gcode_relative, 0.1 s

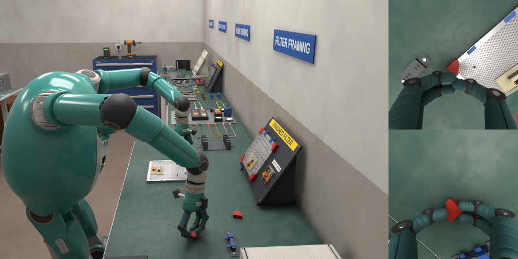R 463 -379 11, -8 -11 -99, 62 78 -13, 17, tips 0 -18 129, 12 16 131, -12 16 131. L 452 233 52, -1 0 -100, -71 -70 1, 0, tips 0 6 129, 12 -3 130, -12 -3 130. Base. Camera 410 -1377 676, 6 95 -30, 100 -6 0

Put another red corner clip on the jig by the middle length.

T1 G91 G1 X0.0 Y0.1 Z3.8 A0.0 B0.0 C0.0 S2.0
T2 G91 G1 X0.0 Y1.1 Z0.2 A0.0 B0.0 C1.5 S0.0
T2 M100 (thumb) 0.0 1.9 0.1
T2 M100 (index) 0.0 -1.8 0.3
T2 M100 (middle) 0.0 -1.8 0.1
